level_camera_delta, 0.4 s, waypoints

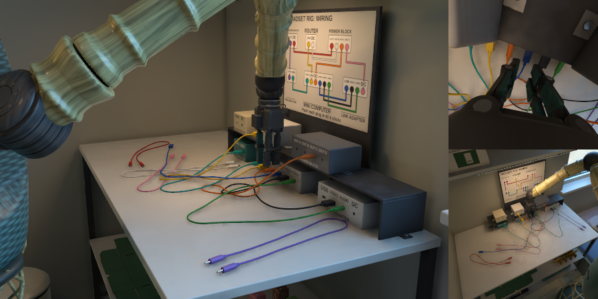R 125 379 1329, -1 100 0, 43 0 -90, 25. Camera 464, 0 26 97, 100 1 0

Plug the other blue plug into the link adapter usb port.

R473426535501480498500
